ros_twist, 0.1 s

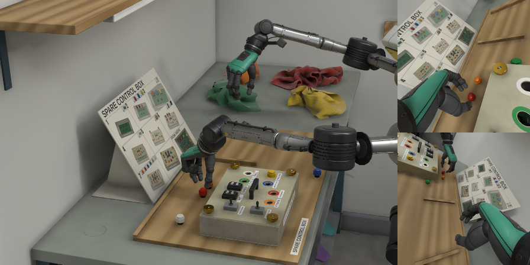R 662 -198 185, 0 -1 -100, 54 84 -1, 37, tips 15 21 124, 23 72 125, 6 73 125, -10 40 66, -21 39 60. L 673 208 63, -1 0 -100, -76 65 0, 33, tips 14 -23 125, 24 -71 125, 6 -71 126, -10 -41 66, -22 -39 60. Base. Camera 162 1782 898, 29 -88 -38, -95 -31 -2

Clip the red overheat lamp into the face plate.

right_twist: {linear: {x: 0.000, y: 0.000, z: 0.000}, angular: {x: 0.00, y: 0.00, z: 0.00}}
right_gripper: {position: 0.037}
right_thumb: {thumb_x: 0.000, thumb_y: 0.000, thumb_z: 0.000}
right_index: {index_x: 0.000, index_y: 0.000, index_z: 0.000}
right_middle: {middle_x: 0.000, middle_y: 0.000, middle_z: 0.000}
right_ring: {ring_x: 0.000, ring_y: 0.000, ring_z: 0.000}
right_little: {little_x: 0.000, little_y: 0.000, little_z: 0.000}
left_twist: {linear: {x: -0.007, y: -0.001, z: -0.055}, angular: {x: 0.00, y: 0.00, z: 0.00}}
left_gripper: {position: 0.033}
left_thumb: {thumb_x: 0.000, thumb_y: 0.000, thumb_z: 0.000}
left_index: {index_x: 0.000, index_y: 0.000, index_z: 0.000}
left_middle: {middle_x: 0.000, middle_y: 0.000, middle_z: 0.000}
left_ring: {ring_x: 0.000, ring_y: 0.000, ring_z: 0.000}
left_little: {little_x: 0.000, little_y: 0.000, little_z: 0.000}
cmd_vel: {linear: {x: 0.000, y: 0.000}, angular: {z: 0.00}}
